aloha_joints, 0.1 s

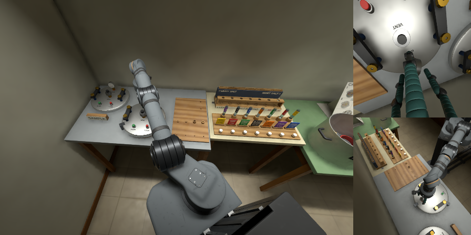R joints -24 31 80 16 -28 94 155, 755 -5 119, 10 0 -99, 19 98 2, 76. Torso joints 826. Base. Head -28 51. Camera 7 133 834, 55 -30 -78, -47 -88 0
[-0.415, 0.544, 1.391, 0.275, -0.482, 1.640, 2.707, 0.59, 0.826, 0.000, 0.000, 0.000, -0.490, 0.893]

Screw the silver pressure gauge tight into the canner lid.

[-0.413, 0.543, 1.388, 0.281, -0.477, 1.636, 2.672, 0.59, 0.826, 0.000, 0.000, 0.000, -0.489, 0.892]
